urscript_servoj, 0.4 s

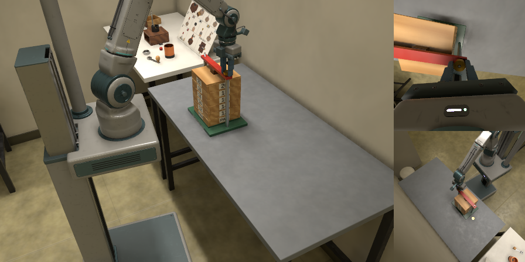R joints -27 24 -11 108 6 48 170, 511 146 289, 0 0 -100, 38 -92 0, 28. Torso joints 595. Base. Camera 58 -1076 950, 20 78 -59, 96 -28 -5
servoj([-0.4641, 0.4200, -0.1917, 1.8894, 0.1111, 0.8408, 2.9638])
rq_move(190)
set_torso([0.595])
set_base([0.000, 0.000, 0.0000])

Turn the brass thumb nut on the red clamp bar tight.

servoj([-0.4661, 0.4180, -0.1947, 1.8906, 0.1116, 0.8420, 2.9776])
rq_move(164)
set_base([0.000, 0.000, -0.0001])
